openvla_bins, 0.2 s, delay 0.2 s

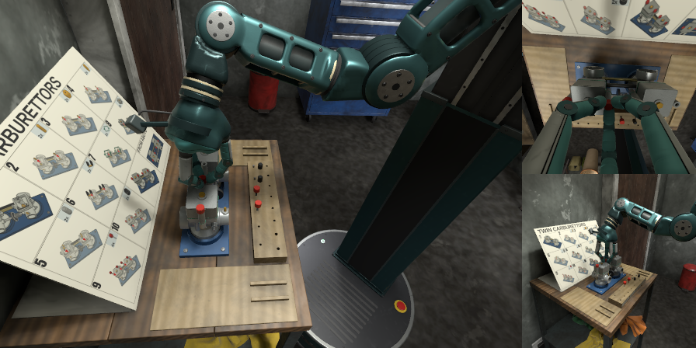R -107 5 520, -9 68 72, 38 -65 66, 9, tips 0 -14 152, 11 6 153, -11 6 152. Base. Camera 520, 8 -69 -72

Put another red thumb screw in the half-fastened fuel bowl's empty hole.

128 128 128 122 176 179 0 128 128 128 129 128 128 127 128 128 128 128 128
